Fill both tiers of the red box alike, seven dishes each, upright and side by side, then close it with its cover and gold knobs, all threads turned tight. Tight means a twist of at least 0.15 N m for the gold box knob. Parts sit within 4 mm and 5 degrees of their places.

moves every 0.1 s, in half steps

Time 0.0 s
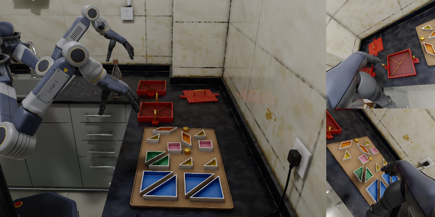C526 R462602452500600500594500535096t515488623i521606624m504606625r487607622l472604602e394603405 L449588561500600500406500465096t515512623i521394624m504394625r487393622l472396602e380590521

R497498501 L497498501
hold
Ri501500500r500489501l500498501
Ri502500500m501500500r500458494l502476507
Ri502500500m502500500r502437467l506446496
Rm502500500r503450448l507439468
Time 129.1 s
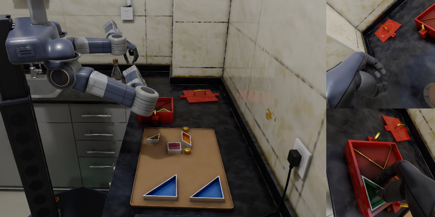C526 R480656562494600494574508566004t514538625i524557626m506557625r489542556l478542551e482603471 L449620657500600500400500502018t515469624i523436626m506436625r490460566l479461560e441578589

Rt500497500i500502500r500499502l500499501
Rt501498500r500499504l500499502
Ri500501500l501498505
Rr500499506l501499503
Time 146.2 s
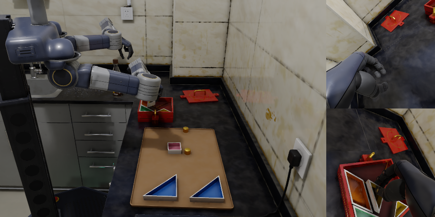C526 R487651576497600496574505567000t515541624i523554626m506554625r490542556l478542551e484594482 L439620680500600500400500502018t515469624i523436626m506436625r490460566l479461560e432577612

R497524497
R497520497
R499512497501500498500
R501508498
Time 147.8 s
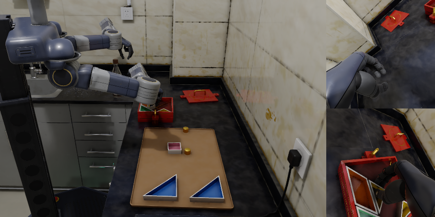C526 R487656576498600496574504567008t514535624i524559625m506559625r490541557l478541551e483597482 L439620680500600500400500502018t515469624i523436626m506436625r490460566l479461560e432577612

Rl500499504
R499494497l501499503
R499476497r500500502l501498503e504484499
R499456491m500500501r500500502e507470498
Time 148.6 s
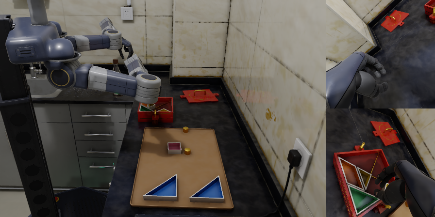C526 R484643559496600495580506560009t514535624i524559625m506559626r490540565l479539558e485591471 L439620680500600500400500502018t515469624i523436626m506436625r490460566l479461560e432577612

R482492373497518503500l500501501e484494391
R482498372497516503500l500500501e472500385
R487500371497516503500e458500380
R491502370496518505500e445496382
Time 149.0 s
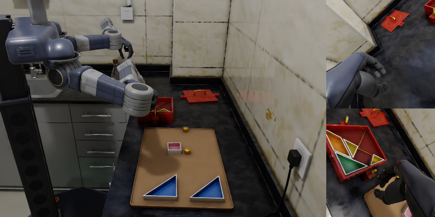C526 R481642532493600495587508549009t514535624i524559625m506559626r490540566l478539559e478590447 L439620680500600500400500502018t515469624i523436626m506436625r490460566l479461560e432577612

R495500372498518506500e427492378
R500500371498516506500e408488378
R506500371497516503500e393484386
R510500372497518503500e380482398
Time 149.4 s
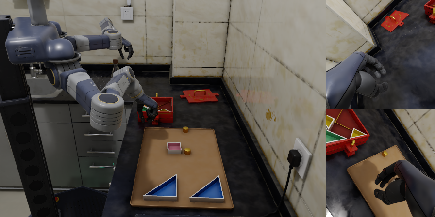C526 R482642504490599495592511538009t514535624i524559625m506559626r490540566l478539559e458588420 L439620679500600500400500502018t515469624i523436626m506436625r490460566l479461560e432577612

R515500374499518504500e370482416
R524500375499516504500e373480438
R532500376499516504500e386478457
R535498379499518504500e404478472
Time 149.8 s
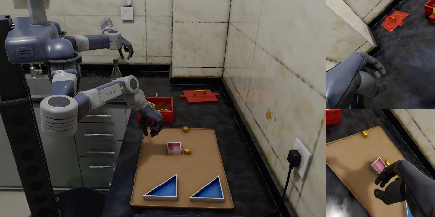C526 R487642477486599496596515526009t514535624i524559625m506559626r490540566l478539559e430583405 L439620679500600500400500502018t515469624i523436626m506436625r490460566l479461560e432577612

R541498381499518504500e425482483
R544500382499516504500e444486490
R548500383499516504500e464490494
R552500385499518504500e485500499
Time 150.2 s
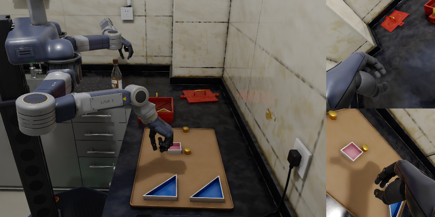C526 R497642451482598498598518513009t514535624i524559625m506559626r490540566l478539559e417580403 L439620679500600500400500502018t515469624i523436626m506436625r490460566l479461560e432577612

R556502386499518502500e498500499
R554510390499516502500
R553524400499516504500
R546540414499514502500
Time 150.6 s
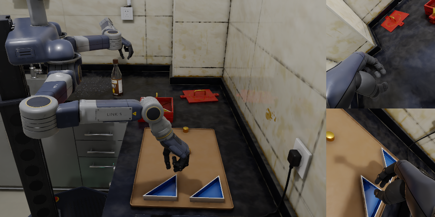C526 R509646428479598500598521501009t514535624i524559625m506559626r490540566l478539559e419582403 L439620679500600500400500502018t515469624i523436626m506436625r490460566l479461560e432578612

R527548446497510501500e520524505
R510542476497508501500e511516504
R502524494e506510502
R498508499e502504501
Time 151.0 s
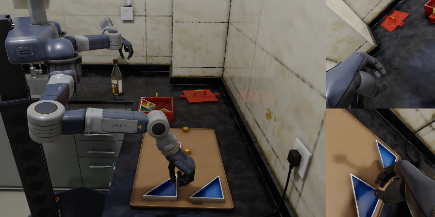C526 R512654422479598501598521496009t514535624i524559625m506559626r490540566l478539559e422587404 L439620679500600500400500502018t515469624i523436626m506436625r490460566l479461560e432577612

Re500500500
hold
hold
hold
R497498503
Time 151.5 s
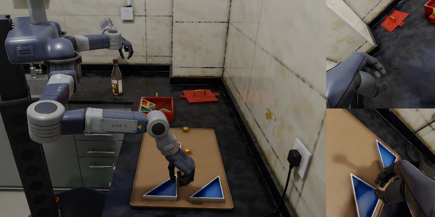C526 R512654422479598500598521496009t514535624i524559625m506559626r490540566l478539559e422587404 L439620679500600500400500502018t515469624i523436626m506436625r490460566l479461560e432577612

R498498506
hold
R497498501
hold
hold
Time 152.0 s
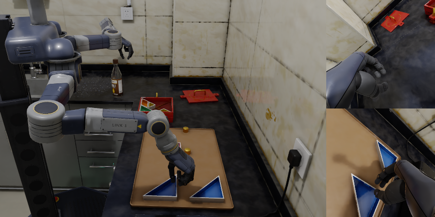C526 R512654423479598500598521496009t514535624i524559625m506559626r490540566l478539559e422587404 L439620679500600500400500502018t515469624i523436626m506436625r490460566l479461560e432577612

R498516499
R497532501501502498500
R497536501
R498532499
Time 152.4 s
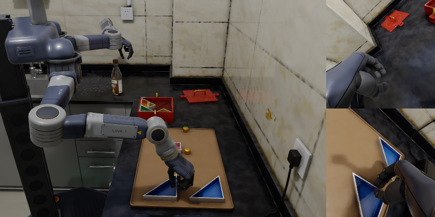C526 R512660423479598501598521495009t514535624i524559625m506559626r490540566l478539559e422590404 L439620679500600500400500502018t515469624i523436626m506436625r490460566l479461560e432577612

R498526499e506508502
R497518501
hold
hold
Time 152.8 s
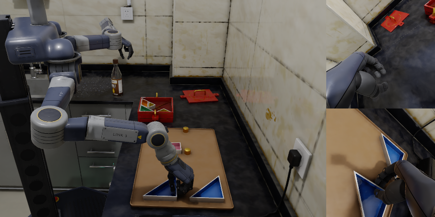C526 R512664423479598501598521495009t514535624i524559625m506559626r490540566l478539559e422592404 L439620679500600500400500502018t515469624i523436626m506436625r490460566l479461560e432577612

hold
Rt501504500i500495500m500494500
hold
Rt500504500i500495500m500494499
Rt500504500i500495500m500499499
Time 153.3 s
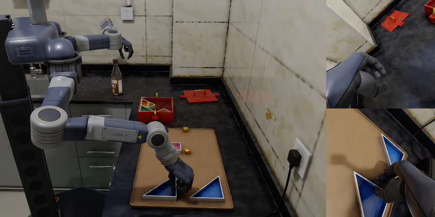C526 R512664423479598501598521495001t515538625i524554626m506554626r490540566l478539559e422591404 L439620679500600500400500502018t515469624i523436626m506436625r490460566l479461560e432577612

Rt501506498i499497499m500496498
Rt502513495i498494497m500493496r500500497l501501498
R498500499t502519492i498492496m499490495
Ri498492496r500500497l501501497
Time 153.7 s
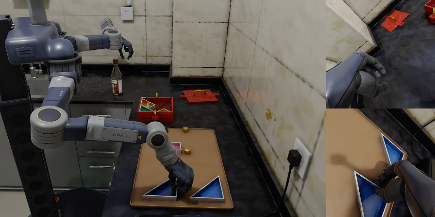C526 R512664423479598501598521495000t515540624i524553625m506553625r490540563l479540557e422592404 L439620679500600500400500502018t515469624i523436626m506436625r490460566l479461560e432577612

R499486502i498491497r500500497
R497466501m500491496l500500498
R496438505500502500500t502518492i498491496r500500497l500500498
R495412513500508500500e502452494
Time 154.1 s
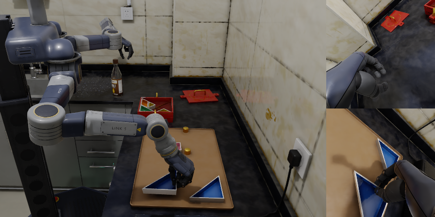C526 R512655424480598501598520494000t515540624i523553625m506553625r490540560l479540555e421588404 L439620679500600500400500502018t515469624i523436626m506436625r490460566l479461560e432577612

R496404537500512500500r500501497l500501498e510444497
R493414570500514500500e522444499
R491440596499514502500r500501498l500501498e533456503
R485468611501514503500e547476510
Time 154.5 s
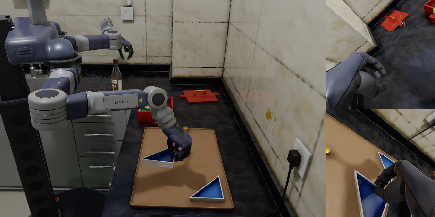C526 R510639440480598503597520484000t515540624i523553625m506553625r490541558l478541552e425577404 L439620679500600500400500502018t515469624i523436626m506436625r490460566l479461560e432577612

R488484616502516501500r500501498l500501498e564484517
R487496618500516500500e576490524
R487498618500516500500e585490531
R485500619501516503500r499501499e593492542
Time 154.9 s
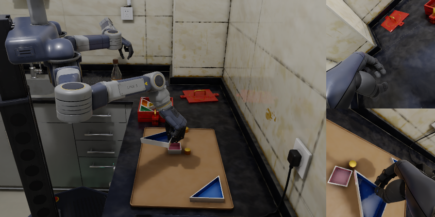C526 R508638466480598506594521472000t515540624i523553625m506553625r490542556l478542551e440574408 L439620679500600500400500502018t515469624i523436626m506436625r490460566l479461560e432577612

R487498620501514503500e598498552
R487496620500514500500e602502566
R487498618500516500500e600504578
R487500618500516500500e597506594
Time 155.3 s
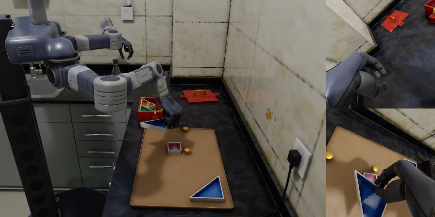C526 R506638492481598507590521462000t515540624i523553625m506553625r490542556l478542551e462574422 L439620679500600500400500502018t515469624i523436626m506436625r490460566l479461560e432577612

R487498618502516501500e587504604
R487496620502516501500
R485498618500516500500
R485500618500514500500e555506624
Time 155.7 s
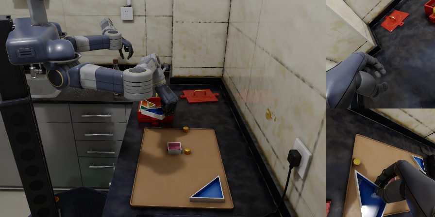C526 R503638519482598510585521451000t515540624i523553625m506552625r490543556l478542551e479576446 L439620679500600500400500502018t515469624i523436626m506436625r490460566l479461560e432578612

R487498618502514501500 Le500492500
R487498618502514501500
R485498618500514500500
R485500618500516500500
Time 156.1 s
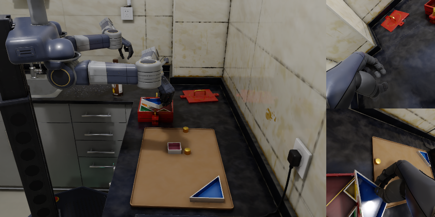C526 R501638545482598512579521442000t515540624i523553625m506552625r490543556l478542551e486577473 L439620680500600500400500502018t515469624i523436626m506436625r490460566l479461560e432576612

R487498618501516498500e493508626
R485500618501514498500e480502626
R485506613503514499500e470508621
R487518606502514501500e459516615
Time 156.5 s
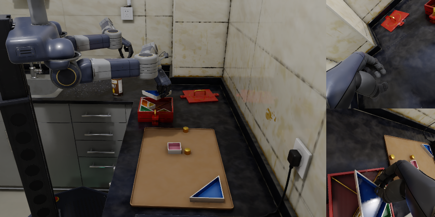C526 R499639571484598514572521433000t515540624i523553625m506552625r490542556l478542551e482579501 L439620680500600500400500502018t515469624i523436626m506436625r490460566l479461560e432576612

R491526582502512501500e459516596
R495532547503508499500
R498526518503504499500
R499512502
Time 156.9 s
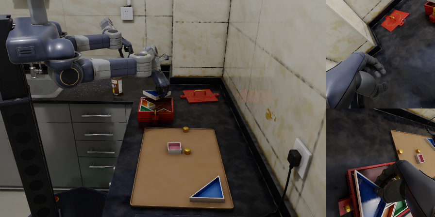C526 R498645581485598515568521430000t515540624i523553625m506552625r490542556l478542551e476582515 L439620680500600500400500502018t515469624i523436626m506436625r490460566l479461560e432576612

hold
hold
hold
hold
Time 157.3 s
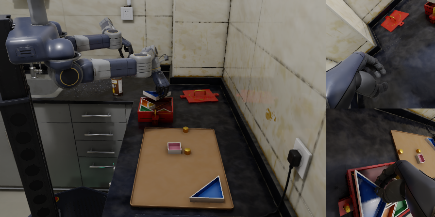C526 R498646581485598515568521430000t515540624i523553625m506552625r490542556l478542551e476583515 L439620680500600500400500502018t515469624i523436626m506436625r490460566l479461560e432576612

hold
R500498494
hold
hold
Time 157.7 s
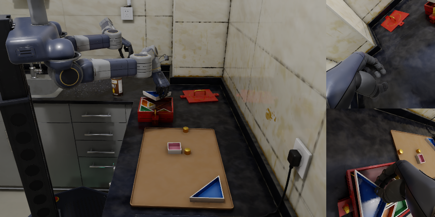C526 R498646580485598515568521430000t515540624i523553625m506552625r490542556l478542551e476583515 L439620680500600500400500502018t515469624i523436626m506436625r490460566l479461560e432576612

hold
R500504500498496499500i499492497m499492496r500501500
R502514501496492501500
R500522500497494501500
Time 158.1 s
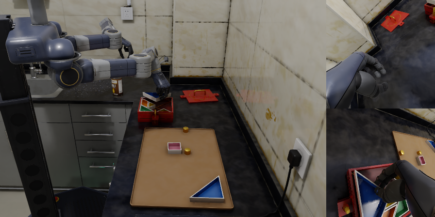C526 R498648581484598512570520432000t515540624i524553625m506553625r490543556l478542551e475583516 L439620680500600500400500502018t515469624i523436626m506436625r490460566l479461560e432576612

R499526497
R499528497
R498528499
R498520499
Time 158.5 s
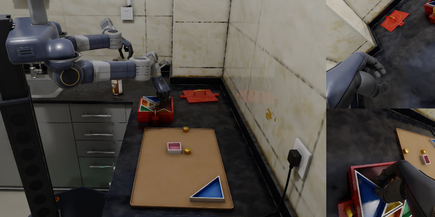C526 R498654581484598513571520432000t515540624i524553625m506553625r490543556l478542551e475587517 L439620680500600500400500502018t515469624i523436626m506436625r490460566l479461560e432576612

R499514497
R499508496
R499504496
hold
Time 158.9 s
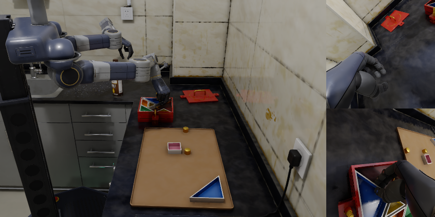C526 R498656581484598513571520432000t515540624i524553625m506552625r490543556l478542551e474588517 L439620680500600500400500502018t515469624i523436626m506436625r490460566l479461560e432576612

hold
Rt500510497i499496499m500496499
Rt500501500i500501500m500499500
Rt500499500i500502500m500502500
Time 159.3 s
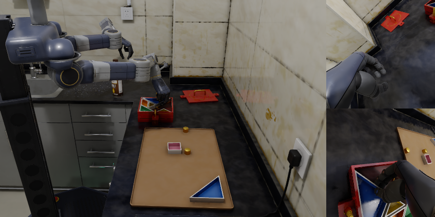C526 R498656581484598513571520432000t515538624i524553625m506553626r490543556l478542551e474588517 L439620680500600500400500502018t515469624i523436626m506436625r490460566l479461560e432576612

Rt500498500i500503500m500503500
Rt500498499i500503500m500504499
Rm500503500
hold
Ri500502500m500503500r500499501l500499501
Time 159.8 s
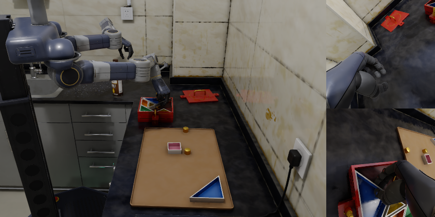C526 R498656581484598513570520432006t515536623i524557625m506557625r490543556l478542551e474588517 L439620680500600500400500502018t515469624i523436626m506436625r490460566l479461560e432576612

Rt500499500m500502500r500499502
Rt500499501i500502500r500498506l501498505
R497486497r500499504l501499503
R497466497r500499507l501499506e503480499
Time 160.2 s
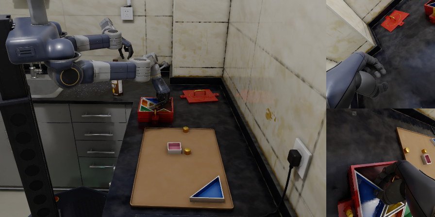C526 R498654581484598513571520432009t515535624i524559625m506559625r490541561l478540555e475588516 L439620680500600500400500502018t515469624i523436626m506436625r490460566l479461560e432576612

R505448480500496500500r500499505e515470482
R515440450500492500500r500499503l500499504e531466445
R526448418500488500500r500500502e542472413
R534468395500486500500r500500501e542482396
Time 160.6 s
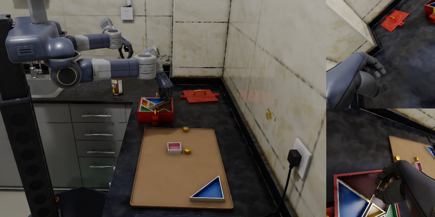C526 R502643568484598512575520437009t515535624i524559625m506559625r490540566l478539559e481581505 L439620680500600500400500502018t515469624i523436626m506436625r490460566l479461560e432576612

R537488384500486500500e534492383
R538494382500486500500e523492381 Le499498502
R538498382499486502500e511490379
R538500382499486502500e501492384
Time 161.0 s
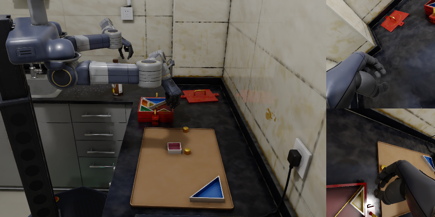C526 R511642543482598510581520446009t515535624i524559625m506559625r490540566l478539560e486579478 L439620680500600500400500502018t515469624i523436626m506436625r490460566l479461560e432576612

R538498382500486500500e492494385
R538498382500486500500e481496388
R537500384500486500500e473494394
R537500384500486500500e466494402
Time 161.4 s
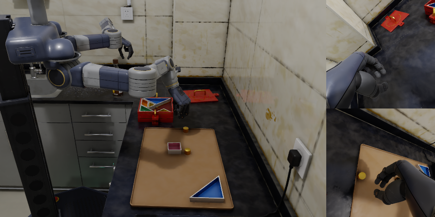C526 R519642517481598508587521455009t515535624i524559625m506559625r490540566l478539560e482577453 L439620679500600500400500502018t515469624i523436626m506436625r490460566l479461560e432576612

R537498384500486500500e459498404
R537498384500486500500e454500412 Le500506500
R537498384500486500500e449498419
R536500381500486500500e447500427
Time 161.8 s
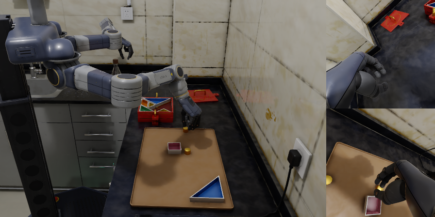C526 R528642491480598506591521465009t515535624i524559625m506559625r490540566l478539560e472577433 L439620679500600500400500502018t515469624i523436626m506436625r490460566l479461560e432577612

R537498384501486498500e449502438
R537498384500486500500e453502450
R537498384500486500500e458508456
R537498384501486498500e464510464
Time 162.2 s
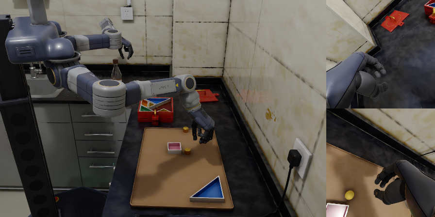C526 R536642466479598505594521475009t515535624i524559625m506559625r490540566l478539560e461577421 L439620679500600500400500502018t515469624i523436626m506436625r490460566l479461560e432577612

R537500386500486500500e470510475
R535498383500486500500e479512482
R535500383501484498500e485516489
R537502384501484498500
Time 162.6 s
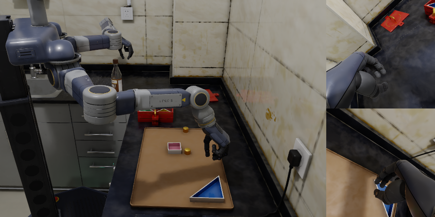C526 R544642440479598503597521486009t515535624i524559625m506559625r490540566l478539560e455580417 L439619679500600500400500502018t515469624i523436626m506436625r490460566l479461560e432577612

R535516391498486499500
R530538405498486499500
R521546431498488499500
R508546463498492499500
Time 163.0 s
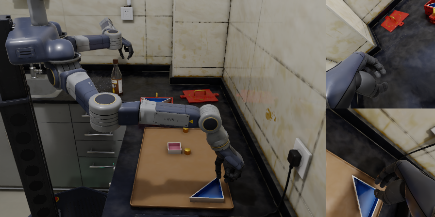C526 R550651421478598501597522494009t515535624i524559625m506559625r490540566l478539560e458587419 L439620679500600500400500502018t515469624i523436626m506436625r490460566l479461560e432577612

R502532488
R499514497499498497500
hold
R497498501500500500500
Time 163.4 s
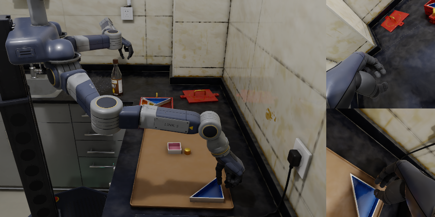C526 R551654420479598500598521496009t515535624i524559625m506559625r490540566l478539560e458590420 L439620679500600500400500502018t515469624i523436626m506436625r490460566l479461560e432577612

hold
hold
R497514503e507500504
R497532503
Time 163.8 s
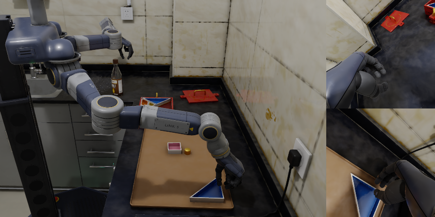C526 R551656421479598501598521496009t515535624i524559625m506559625r490540566l478539560e458590421 L439620679500600500400500502018t515469624i523436626m506436625r490460566l479461560e432577612

R497538501
R498532499
R496524501
R497516501
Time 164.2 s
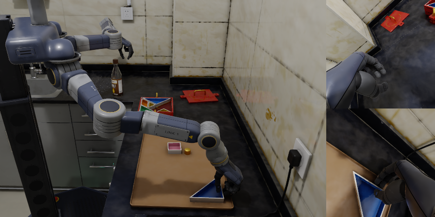C526 R551663421479598501598521496009t515535624i524559625m506559625r490540566l478539560e459594422 L439620679500600500400500502018t515469624i523436626m506436625r490460566l479461560e432577612

hold
R497500501
hold
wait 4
R497498503
